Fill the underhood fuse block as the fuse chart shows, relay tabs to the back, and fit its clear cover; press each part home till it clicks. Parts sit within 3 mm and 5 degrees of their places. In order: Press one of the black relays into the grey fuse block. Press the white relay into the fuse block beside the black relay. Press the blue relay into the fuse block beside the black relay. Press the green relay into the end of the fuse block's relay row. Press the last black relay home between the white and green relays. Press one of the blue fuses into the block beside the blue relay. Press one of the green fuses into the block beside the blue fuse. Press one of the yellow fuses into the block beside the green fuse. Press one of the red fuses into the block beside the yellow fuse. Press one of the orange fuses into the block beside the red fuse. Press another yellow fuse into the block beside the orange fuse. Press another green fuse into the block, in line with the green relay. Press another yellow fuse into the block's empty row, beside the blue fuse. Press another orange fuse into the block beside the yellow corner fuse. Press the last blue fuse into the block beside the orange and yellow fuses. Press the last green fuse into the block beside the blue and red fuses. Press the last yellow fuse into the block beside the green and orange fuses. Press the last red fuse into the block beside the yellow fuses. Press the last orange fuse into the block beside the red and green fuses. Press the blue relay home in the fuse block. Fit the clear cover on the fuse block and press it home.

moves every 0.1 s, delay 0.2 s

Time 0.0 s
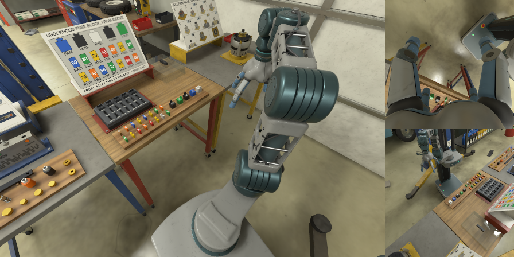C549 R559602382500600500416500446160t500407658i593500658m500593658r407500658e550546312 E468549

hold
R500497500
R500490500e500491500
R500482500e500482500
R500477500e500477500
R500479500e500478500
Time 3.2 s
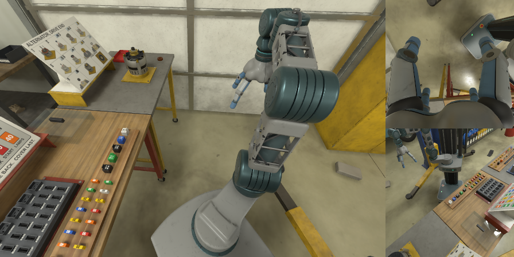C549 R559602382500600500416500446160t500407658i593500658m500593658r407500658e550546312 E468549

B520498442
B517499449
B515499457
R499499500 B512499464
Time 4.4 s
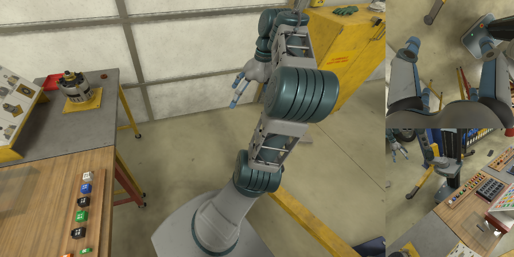C549 R559602382500600500416500446160t500407658i593500658m500593658r407500658e550546312 E468549

B526501558
R499499500 B529502569
B533502575
B535502578
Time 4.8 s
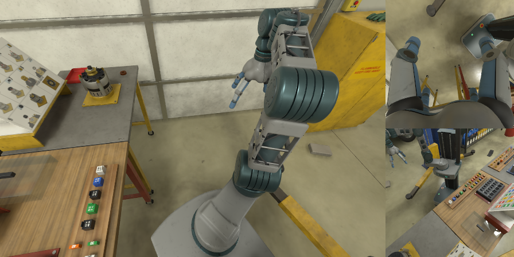C549 R559602382500600500416500446160t500407658i593500658m500593658r407500658e550546312 E468549

B537503581
R499500500 B537503583
B537503580
B535503577
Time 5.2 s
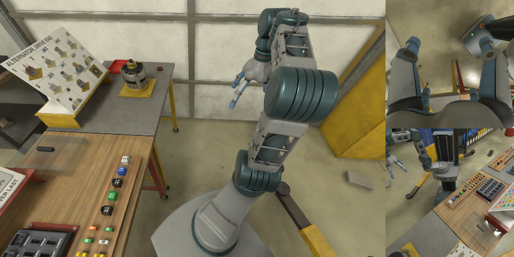C549 R558602382500600500416500446160t500407658i593500658m500593658r407500658e550546312 E468549

B533503572
R500499499 B530503565
B527502555
B522502545
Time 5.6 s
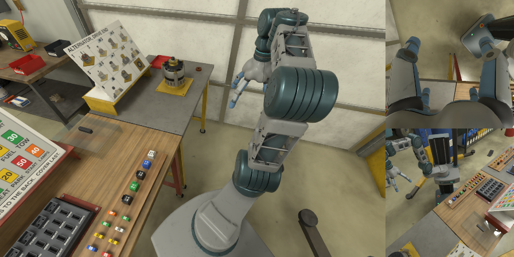C549 R558602382500600500416500446160t500407658i593500658m500593658r407500658e550546312 E468549

R501500499 B517502534
B512501523
B506501510
R502501499
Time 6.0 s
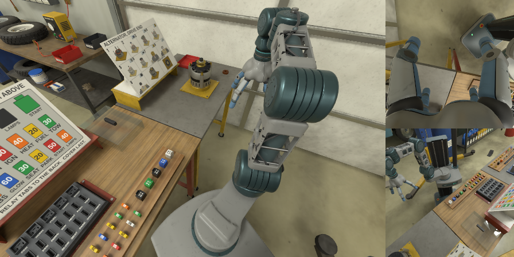C549 R558602382500600500416500446160t500407658i593500658m500593658r407500658e550546312 E468549

hold
hold
hold
hold
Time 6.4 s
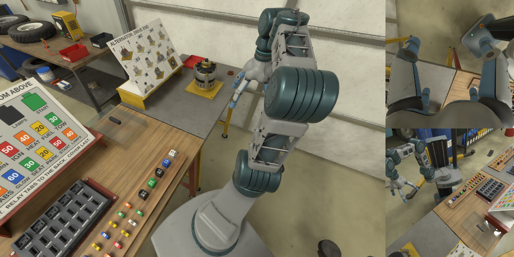C549 R559602382500600500416500446160t500407658i593500658m500593658r407500658e550546312 E468549

B500500500
E509501
E532503
E564505
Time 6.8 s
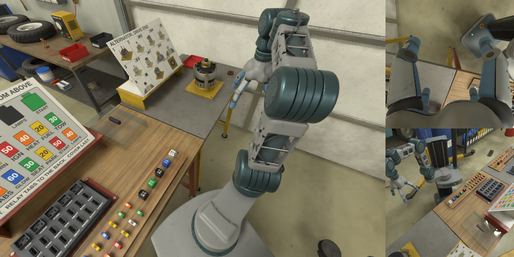C549 R559602382500600500416500446160t500407658i593500658m500593658r407500658e550546311 E468549

E597508
E623511
E638512
E639512
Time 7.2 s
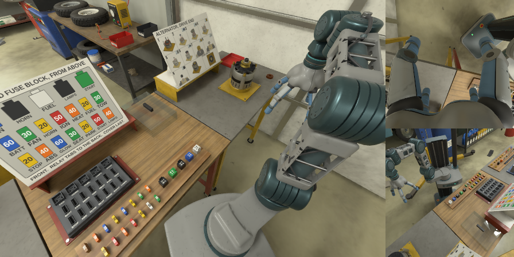C551 R601602359500600500404500473160t500407658i593500658m500593658r407500658e572545294 E485551

E628511
E605509
E571506
hold
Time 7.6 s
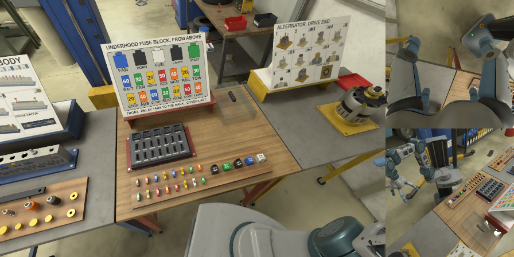C554 R656601283500600500405500531160t500407658i593500658m500593658r407500658e596544246 E518554

hold
hold
hold
hold
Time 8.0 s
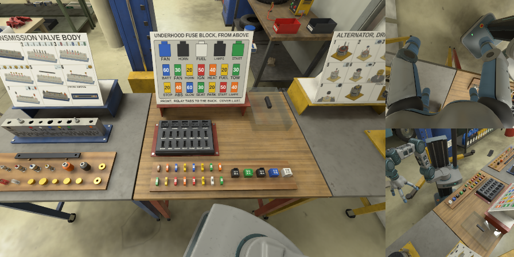C555 R663600255500600500412500548160t500407658i593500658m500593658r407500658e597544229 E529554

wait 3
Re502500496
hold
R498500500500501500500t500508500i492500500m500492500r508500500e500500494
R492502504500504500500t500512500i488500500m500488500r512500500e495500493
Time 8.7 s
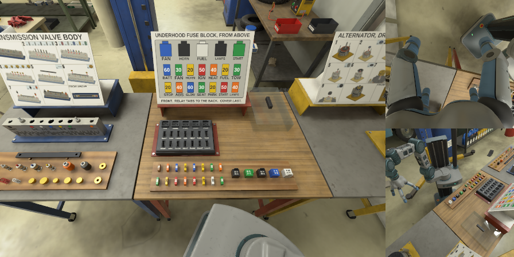C555 R663600254500600500412500548160t500407658i593500658m500593658r407500658e597544228 E529554

R483504508500508500500t500511500i489500500m500489500r511500500e488500491
R470506514500513500500t500511499i490500499m500490499r510500499e479499490
R460508519500516500500t500511500i489500500m500490500r511500500e475499488
R454509521500517500500t500511500i489500500m500489500r511500500e475501486
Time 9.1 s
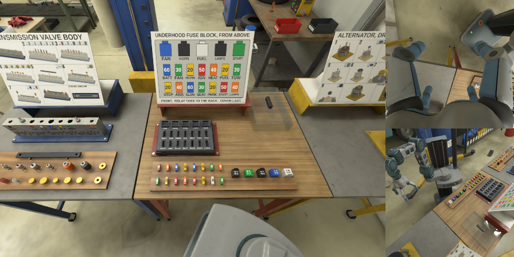C555 R658601257500600500417500555143t500419658i581500658m500581658r419500658e595544225 E529554

R451510522500518500500t500512500i489500500m500489500r511500500
R450510523500518501500t500511500i489500500m500489500r511500500
R450510524500517501500t500511500i489500500m500489500r511500500
R450511524500517501500t500512500i489500500m500489500r511500500
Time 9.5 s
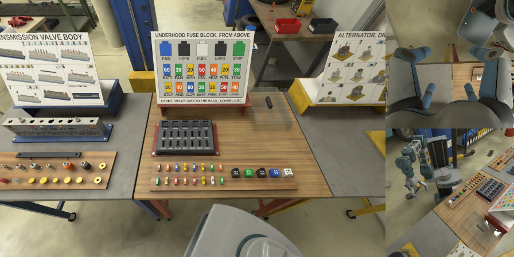C555 R639605265501600500434501575115t500435658i568500658m500568658r432500658e585545219 E529554

R450512524500518501500t500512500i489500500m500489500r511500500
R450512524500518501500t500512500i488500500m500488500r512500500
R451512524500517501500t500512500i488500500m500488500r512500500
R451512524500517501500t500512500i488500500m500488500r512500500
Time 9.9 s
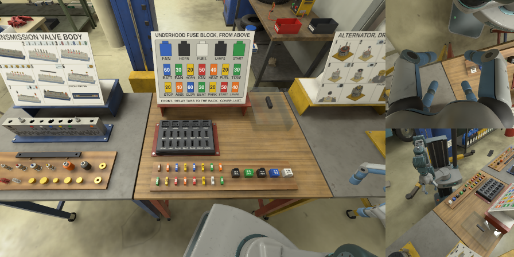C555 R618610275501600500455500590087t500450658i555500658m500555658r445500658e582548213 E529554

R450513524500518501500t500513500i487500500m500487500r513500500e521505506
R450514524500518501500t500513500i487500500m500487500r513500500e525499514
R450514523500516501500t500508500i487500500m500487500r513500500e524496522
R450515523500513502500t500506500i488500500m500488500r512500500e517494529
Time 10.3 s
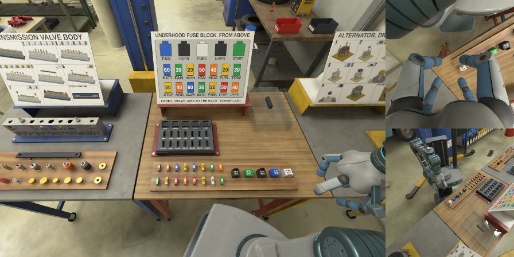C555 R597616285501600500480500598055t500466658i540500658m500540658r460500658e590553212 E529554

R450516523500510502500t500505498i493500497m500493497r507500497
R451517522t500515494i481500491m500481491r519500491
R451519523t500504498i493500497m500493497r507500497
R452521523t500506497i487500495m500487495r513500495
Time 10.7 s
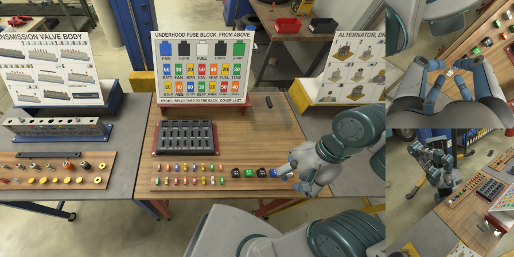C555 R576622294501600499498501600033t500475657i527500656m500527656r473500656e600550225 E529554

R453523522t500493503i509500504m500509504r491500504
R456525520501500501500t500493504i509500505m500508505r491500505
R460526518t500493503i509500505r491500505
R469525514
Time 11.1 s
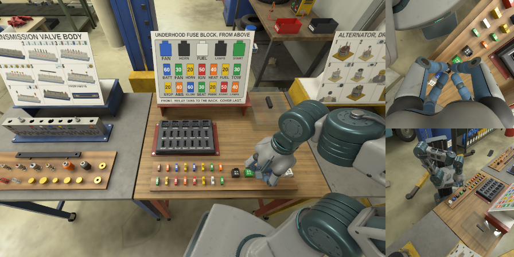C555 R557631303501600499498501600023t500478655i520500654m500520654r480500654e598547244 E529554

R478524510
R487521506
R492516503
R497510501
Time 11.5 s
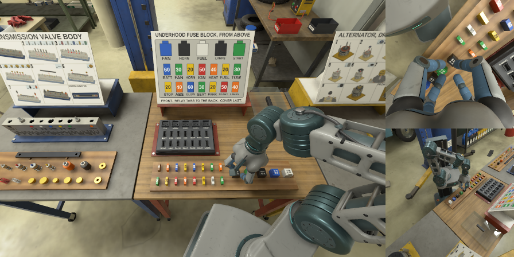C555 R546642308501600500499500600033t500474657i526500658m500526658r474500658e589544259 E529554

R499504501
hold
R499500500
hold
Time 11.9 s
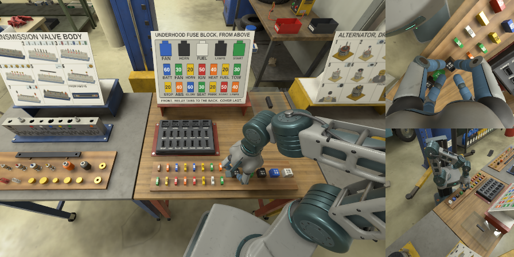C555 R544645309500600500498500600033t500474657i526500658m500526658r474500658e586544262 E529554

hold
R500502501
R500513501
R500523502500501500500
R500523501
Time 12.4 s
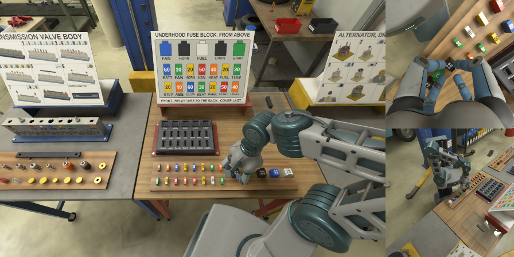C555 R544646309500600500498500600033t500474657i526500658m500526658r474500658e586544262 E529554

R500516500
R501508499
hold
hold
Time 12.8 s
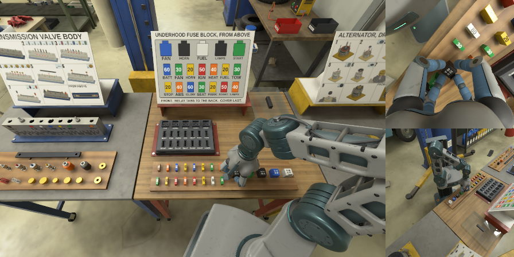C555 R544654309500600500499500600033t500474657i526500658m500526658r474500658e581544267 E529554

Rt500504500i494500500m500495500r505500500
hold
Rt500504500i494500500m500494500r506500500
Ri499500499m500499499r501500499
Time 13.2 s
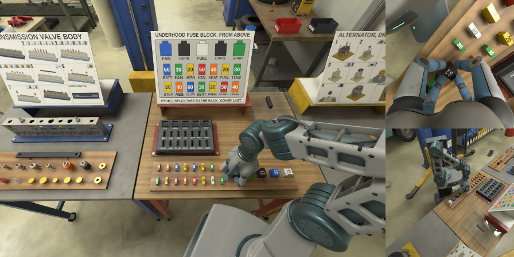C555 R544655309500600500499500600029t500476657i523500658m500524658r476500658e581544267 E529554

Rt500505498i491500496m500491496r509500496
Rt500510495i482500491m500482491r518500491
R500499500t500514492i477500487m500477487r523500487
R500493500t500513493m500478488
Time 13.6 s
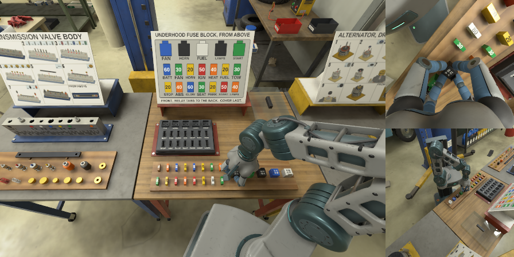C555 R544655309500600500499500600024t500478657i521500658m500521657r478500657e581544267 E529554

R499484501t500512494i478500488r522500488
R498474502
R496467503
R491467508
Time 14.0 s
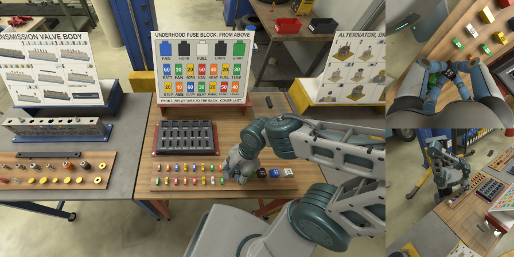C555 R544650309500600500499500600022t500479656i520500657m500520657r479500657e583544265 E529554

R484471515
R476478523
R470484528500499500500
R464491532
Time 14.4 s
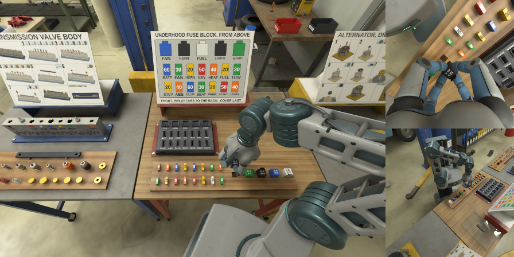C555 R539637314500600500499500600022t500479656i520500657m500520657r479500657e585544263 E529554

R461496535
R459499537e465507537
R459500538e465512537
R460500537
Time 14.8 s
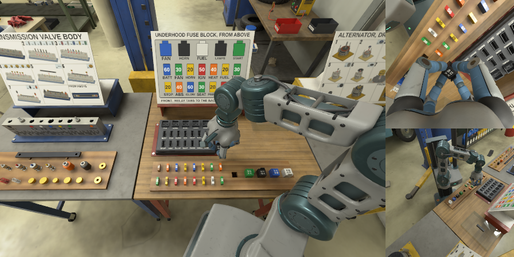C555 R524634327500600500498500600022t500479656i520500657m500520657r479500657e573544276 E529554

R459500538
R459501538
R460500537
R459500537
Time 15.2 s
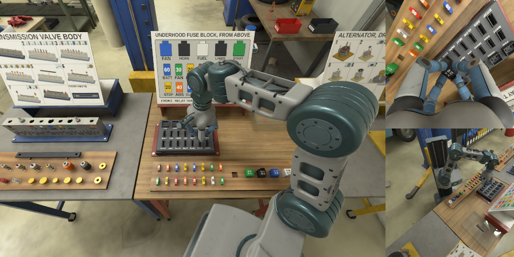C555 R507634343500600499498501600022t500479656i520500657m500520657r479500657e557550291 E529554

R459500537
R462501534
R467502530
R476504522
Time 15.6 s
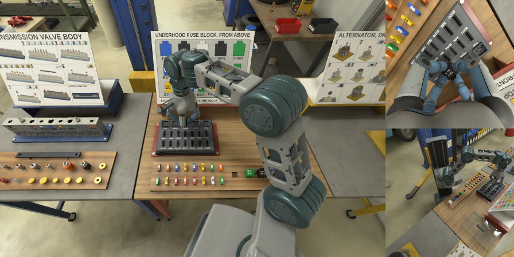C555 R490634359500600499498501600022t500479656i520500657m500520657r479500657e540557305 E529554

R486506513
R494505506
R498503502
hold
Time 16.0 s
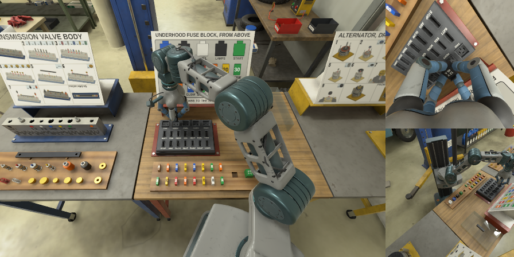C555 R481636367500600500498500600022t500479656i520500657m500520657r479500657e529564313 E529554

hold
hold
R501508501
R501517502501501499500
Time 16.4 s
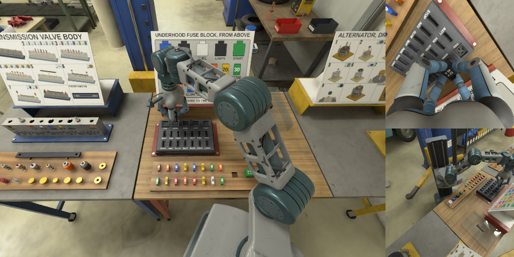C555 R480636367500600500498500600022t500479656i520500657m500520657r479500657e529564314 E529554

R500519502
R500515500
R500513500
R501513500
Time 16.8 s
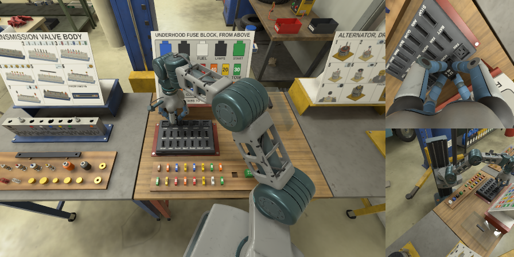C555 R480643368501600501499499600022t500479656i520500657m500520657r479500657e528566314 E529554

R500512500
R500512500
R500513500
R500514500
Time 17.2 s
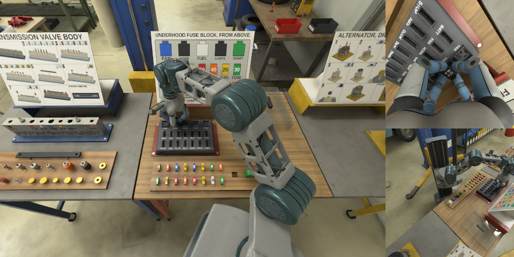C555 R480647368501600501499499600022t500479656i520500657m500520657r479500657e528567315 E529554

R500513500499500500500
hold
hold
R500506501t500509496i484500492m500484492r517500492
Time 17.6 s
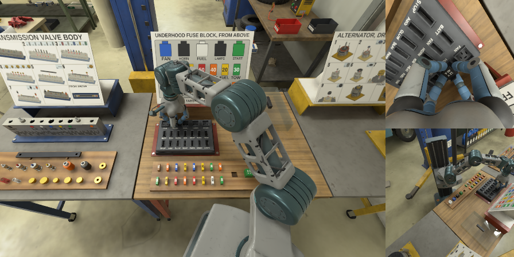C555 R480649368500600501499499600022t500479656i520500657m500520657r479500657e527567316 E529554

R500502501t500503499i494500498m500494498r506500498
R500500501t500499500i501500500m500501500r499500500
R500498500t500497500i503500500m500503500r497500500
R500492500t500496500i505500500m500505500r495500500e502501500
R501485500t500491501i510500500m500510500r491500500
